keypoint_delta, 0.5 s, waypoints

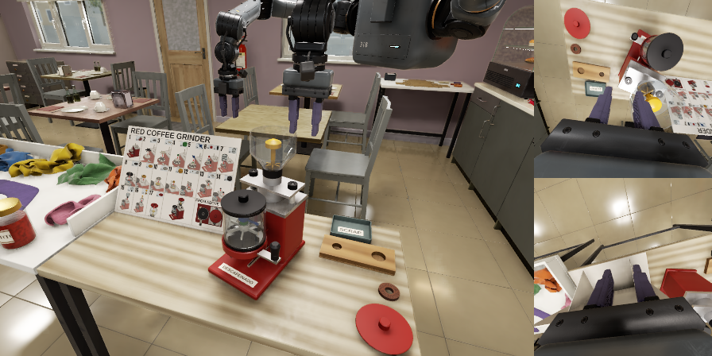R -135 280 1035, -1 100 -1, 93 0 -37, 36. L 84 196 607, 0 100 1, -94 -1 35, 38. Base. Camera 1344, 0 47 88, 100 -1 0

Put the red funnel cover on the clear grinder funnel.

R500500500500500500500500500 L627552366500501499501501502
